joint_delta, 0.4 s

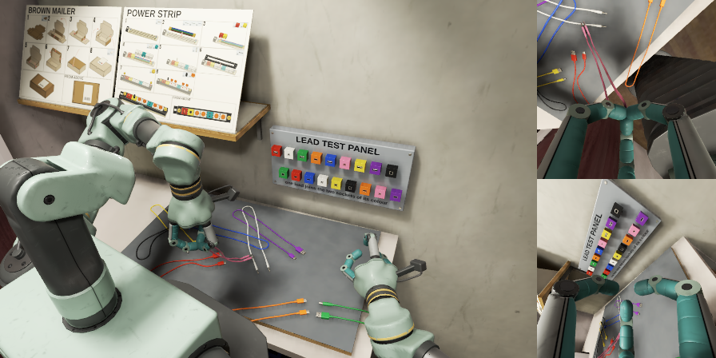R joints 68 65 -93 131 -15 -42 -70, 536 -168 185, 84 53 -12, -10 -6 -99, 24, tips 0 -20 132, 17 10 132, -17 10 132. L joints 108 34 -80 138 -102 112 -24, 297 120 239, 0 0 -100, -5 -100 0, 0, tips 0 7 133, 7 -4 133, -7 -4 133. Torso joints 325. Base. Camera -73 -357 799, 66 50 -56, 57 -82 -6

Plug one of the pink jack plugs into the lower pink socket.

R500500500500501500500501t500500499i500500500m500500500 L517521511492514516515500t500492494i489506492m511506492 B500500500
